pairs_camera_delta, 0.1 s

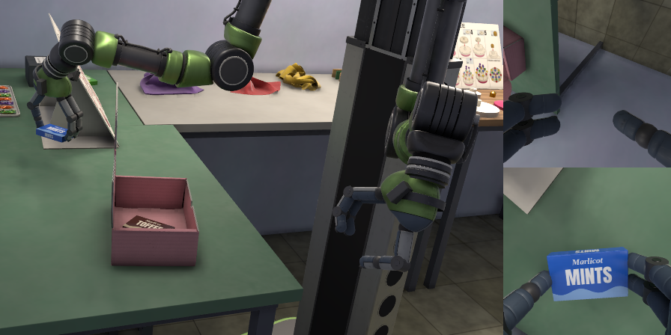R -461 -91 1499, -10 88 47, 92 26 -30, 70, tips 0 -42 145, 12 45 146, -12 45 146. L 145 118 931, -66 65 38, 36 72 -59, 45, tips 0 32 130, 12 -30 131, -12 -31 131. Base. Camera 650, 13 -91 -38

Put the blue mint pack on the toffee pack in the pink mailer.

R: position x=+79 y=+10 z=-10 rotation rx=+0.1 ry=+0.1 rz=-0.7 grip=-15 thumb thumb_x=+0 thumb_y=+14 thumb_z=-2 index index_x=+0 index_y=-12 index_z=-1 middle middle_x=+0 middle_y=-11 middle_z=+0 | L: position x=+0 y=+0 z=+0 grip=+1 thumb thumb_x=+0 thumb_y=+0 thumb_z=+0 index index_x=+0 index_y=+0 index_z=+0 middle middle_x=+0 middle_y=+0 middle_z=+0 | base forward=+0 left=+0 turn_left=+0.0
